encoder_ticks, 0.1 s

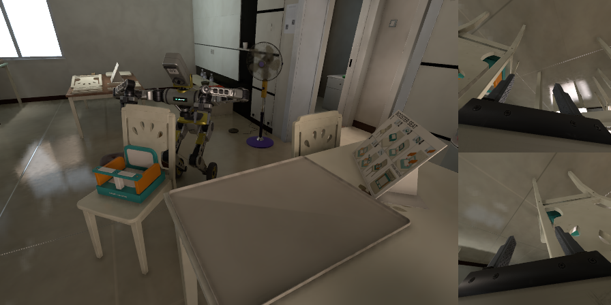R joints 98 71 -67 127 91 -100 55, 388 -277 809, 38 0 -93, 0 100 0, 80. L joints 132 71 -107 126 97 -87 54, 392 273 807, 38 -1 -93, 0 100 0, 79. Torso joints 113. Base. Camera 1771 790 1335, -87 -20 -46, -24 97 2
3158,2854,1280,3489,3088,911,2676,80,3554,2853,826,3486,3147,1055,2667,79,113,0,0,2048

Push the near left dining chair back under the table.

3167,2849,1283,3482,3095,902,2675,80,3561,2849,831,3479,3156,1047,2664,79,87,0,0,2048
